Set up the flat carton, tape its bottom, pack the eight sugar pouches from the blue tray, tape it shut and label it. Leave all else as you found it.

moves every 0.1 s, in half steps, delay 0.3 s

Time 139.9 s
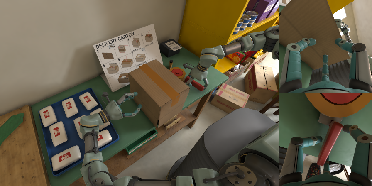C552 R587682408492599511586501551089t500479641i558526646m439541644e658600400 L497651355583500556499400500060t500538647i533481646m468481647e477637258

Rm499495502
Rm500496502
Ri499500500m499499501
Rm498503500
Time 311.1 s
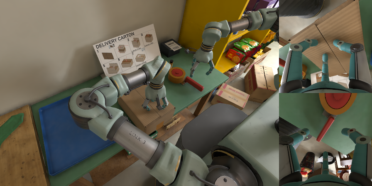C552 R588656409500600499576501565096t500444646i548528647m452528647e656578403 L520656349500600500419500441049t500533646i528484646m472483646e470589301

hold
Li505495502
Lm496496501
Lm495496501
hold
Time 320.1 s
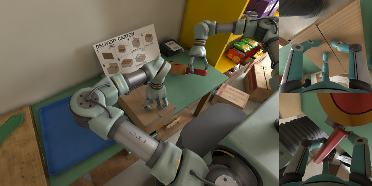C552 R581656409485580441579545541057t500496643i540529647m453529646e650593409 L521656350500600500419500441038t500528645i523487645m477487645e470590302

R481454506467518516500e488516504
R486464503474514512500e490518505
R491474501482510508500t500513491m508491499
R494484500t500513492i492483498m508490499
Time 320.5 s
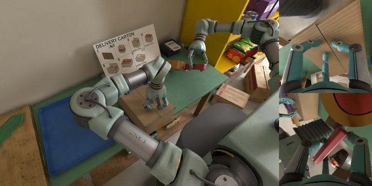C552 R577648410471562427578559520056t500496643i539531647m453528646e648597409 L521656350500600500419500441038t500528645i523487645m477487645e470589302

Rm507490499
Rt500512493i493482498
R499496497501500503500
hold
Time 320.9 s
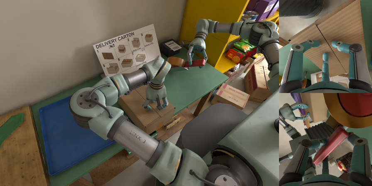C552 R575644411464551422576565507056t500497642i538532647m453527646e648599410 L521656350500600500419500441038t500528645i523487645m477487645e470590301

hold
R479478499492510504500
R460462500481520506500
R440448502469528508500
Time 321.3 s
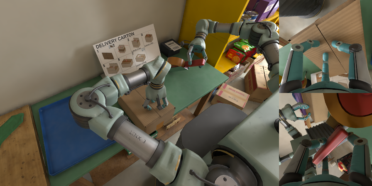C552 R575643411463550422576565506056t500496643i538532647m453526646e648599410 L521656350500600500419500441038t500528645i523487645m477487645e470590301

R434442502464530511500
R431442503464532511500
R431442503464532511500
R429442502464532511500
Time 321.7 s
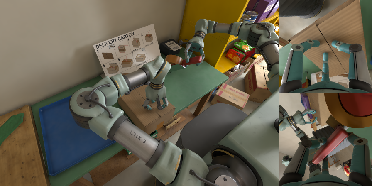C552 R569638411455541421574567492056t500496643i538532647m453526646e647600410 L521656350500600500419500441038t500528645i523487645m477487645e470590301

R425442501464532511500
R411446500464530504500e472506501
R394450498465528498500 L497508497502500501500
R378454497465526492500 L498508495508500501500
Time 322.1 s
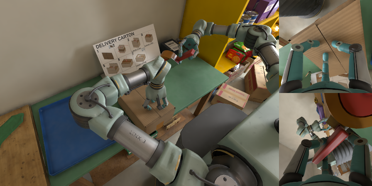C552 R556629412438521424566565464056t500496643i538532647m453526646e645604410 L521656350500600500419500441038t500528645i523487645m477487645e470590301

R368456495465526490500 L498508493517500500500
R363458496465526490500 L498510493525500501500
R362460493464524489500 L499510491529500502500
R362462489464524487500 L499512491529500502500
